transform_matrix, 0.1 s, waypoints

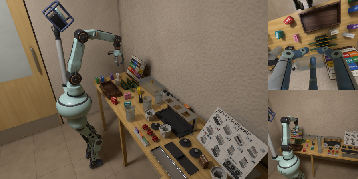R 467 44 347, -1 0 -100, 70 71 0, 26, tips 0 -22 147, 18 10 147, -18 10 146. Base. Camera -198 -1630 1130, 38 76 -53, 88 -47 -5
matrix: -0.712 0.702 -0.005 0.467 0.702 0.712 -0.001 0.044 0.003 -0.004 -1.000 0.347; gripper: 0.026; thumb: 0.000 -0.022 0.147; index: 0.018 0.010 0.147; middle: -0.018 0.010 0.146
base: 0.000 0.000 0.000

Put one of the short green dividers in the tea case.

matrix: -0.717 0.697 -0.004 0.466 0.697 0.717 0.002 0.043 0.004 -0.001 -1.000 0.347; gripper: 0.027; index: 0.019 0.011 0.147; middle: -0.018 0.011 0.147
base: 0.002 0.008 0.000
